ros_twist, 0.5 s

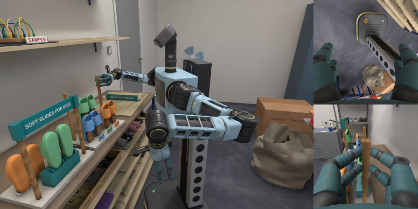R 446 -288 288, 60 80 -6, 80 -60 2, 9, tips 19 -12 130, 19 13 130, -19 12 130, -19 -13 131. L 242 413 138, -13 -37 -92, 6 -93 36, 112, tips 19 66 131, 19 -66 131, -19 -66 131, -19 66 131. Base. Camera 399 956 594, -25 -90 -37, -96 27 -2

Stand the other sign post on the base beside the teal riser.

right_twist: {linear: {x: 0.000, y: 0.000, z: -0.027}, angular: {x: -0.01, y: 0.00, z: 0.01}}
right_gripper: {position: 0.000}
right_thumb: {thumb_x: 0.000, thumb_y: 0.000, thumb_z: 0.000}
right_index: {index_x: 0.000, index_y: 0.000, index_z: 0.000}
right_middle: {middle_x: 0.000, middle_y: 0.000, middle_z: 0.000}
right_ring: {ring_x: 0.000, ring_y: 0.000, ring_z: 0.000}
left_twist: {linear: {x: 0.000, y: 0.000, z: 0.000}, angular: {x: 0.00, y: 0.00, z: 0.00}}
left_gripper: {position: 0.112}
left_thumb: {thumb_x: 0.000, thumb_y: 0.000, thumb_z: 0.000}
left_index: {index_x: 0.000, index_y: 0.000, index_z: 0.000}
left_middle: {middle_x: 0.000, middle_y: 0.000, middle_z: 0.000}
left_ring: {ring_x: 0.000, ring_y: 0.000, ring_z: 0.000}
cmd_vel: {linear: {x: 0.000, y: 0.000}, angular: {z: 0.000}}
